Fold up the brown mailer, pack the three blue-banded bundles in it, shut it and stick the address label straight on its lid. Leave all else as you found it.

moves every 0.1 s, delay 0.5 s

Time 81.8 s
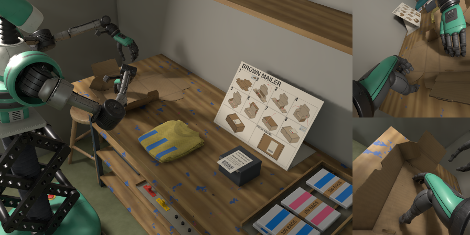C536 R438768661501600498456502590096t515480619i521613620m505613620r487614617l472610599e440723559 L440744722516598492412518545042t515482625i521424625m504425626r488424622l472422609e341709699

Rm498501503
L501501504
Rm498501503
hold
hold
hold
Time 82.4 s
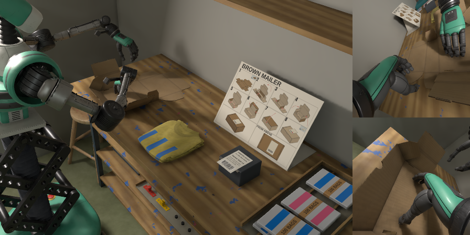C536 R438769661501600501456499590096t515480619i521613620m505613620r487614617l472610599e440723558 L440744722516598492412518545042t515482625i521424625m504425626r488424622l472422609e341709699

Rm497502502 Lt500504500i499495501m500505497r500501499
Rt499501500 Lt500514501i498485502m501521485r500516492l501508499
Lt501523500i496478500m501527469r502533473l505529489
Lt501525498i496477497m502524457r502532455l506537471
L501502503t500517497i496485496m501512469r503518459l505529458
Rm497503502 Li498493498m501503486r501504476l501510466
Lt500503499m501501494l501501483
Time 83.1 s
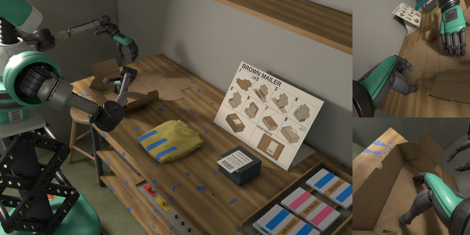C536 R438769661501600502456499590096t515480619i521613620m505613621r487614617l472610599e440723558 L440743722516598492412518545043t515482625i521423626m504426625r488424622l472422609e342709699

Lm500500495r500500495l501499492
Lm500500496r500499496
Rt500500501 Lt500492501i500503501
L501504502t500486502i500508502
L501507502t500486499i500511501
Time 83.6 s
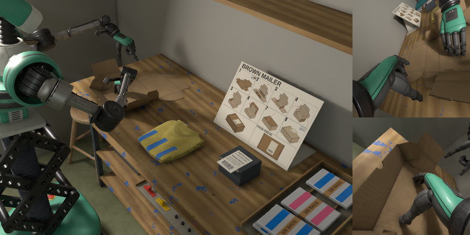C536 R438769661501600502456499590096t515481619i521613620m504613621r487614617l472610598e440723558 L440744722516598492412518545070t515511623i515395624m506457579r490461572l478462568e342709699

Rt501501500m497504501 L501510502t500488494i500513499
L501510503t500489487i500511494
L500509503t501489484i500512486
L500508503t501490488i501511484
L500509502t501488494i501510489
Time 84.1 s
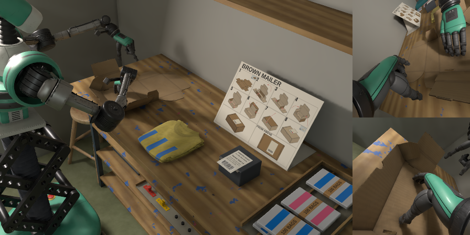C536 R438769661501600502456499590096t515480619i521613620m504613622r487614617l472610598e440723558 L440744722516598492412518545062t515504624i515398625m506457574r490460567l479461560e342709699

Rt500500499 L501509502i501510496
Rm497504500 L501509502t500496499i500501501r500500499l500499499
Rt500499500 L501509503t501489496i501508496m500500497r500500497l500500498
Rm497505500 L500510503t500501500i500503499m500499500r499500500l500499500
Rl500501499 L500509502t500502501m500500501r500500501l500500501
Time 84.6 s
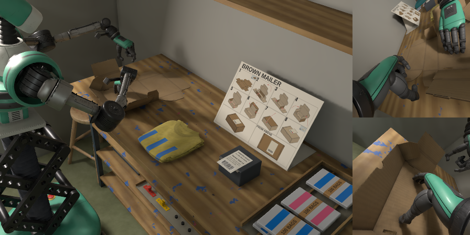C536 R438769661501600502456499590096t515481619i521613620m504613622r487614617l472610598e440723558 L440748723516598492412518545031t516485608i516420612m506457574r490460566l479461560e342710699

L500509502t500502501i500502500m500500501r500500501l500500501
Rm497503501 L501509502t501491497i502511496m500500498r500499498l500500498
Rm498500502 L500509502t500498499i500503499m501500500r500500499l500500499
Ri500501500l499503498 L500508502t500502501i499497502m500500501r500500501l500500501
Rt501501500m499497503 L500508503l500500501e498500501
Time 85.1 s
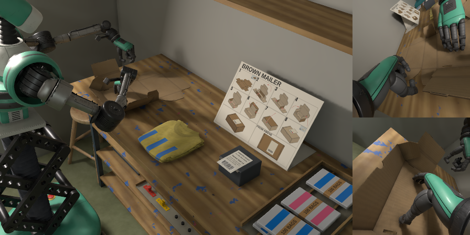C536 R438769661501600502456499590096t515480619i521613620m504613621r487614617l472610598e440723558 L440751723516598492412518545013t517472605i517431606m506456573r490460565l479461559e342711698

Rm499496503 L501509502t500503501r500500501e499500501
Rm499495503 L500509502e499501500
Rm499494503 L500508502500500500500
Ri500500499m500493503l500499500 L500508502
Rm500492504 L500509502
